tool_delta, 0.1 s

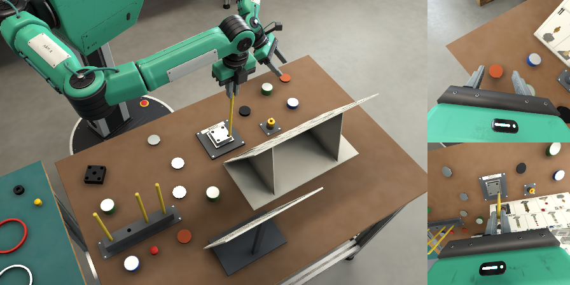R 56 822 727, 0 100 0, 87 1 50, 9. L 256 1019 1028, 66 70 -25, -35 -1 -94, 64. Camera 1080, 0 83 56, 100 0 0

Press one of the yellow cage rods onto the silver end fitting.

R500498500500500500491 L500502499
